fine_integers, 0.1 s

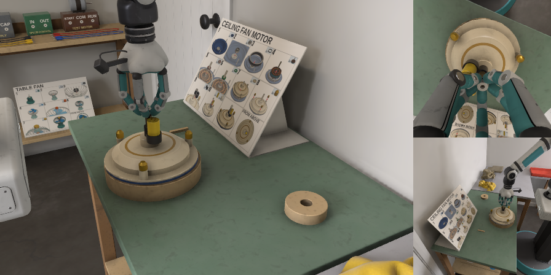R 424 140 170, 1 -1 -100, 56 83 0, 17, tips 0 -15 146, 15 -5 147, 10 14 146, -10 14 147, -15 -5 146. Base. Camera 197 -640 511, 38 80 -46, 90 -43 -1
42416,14021,16997,9087,29981,-71,1657,0,-1482,14642,1503,-461,14657,991,1407,14643,-1005,1350,14670,-1484,-492,14637,0,0,0

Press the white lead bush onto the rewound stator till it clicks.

42455,14030,17186,9089,29964,-59,135,0,-1281,14541,1103,-362,14457,691,1107,14443,-705,950,14470,-1183,-291,14437,0,1,0
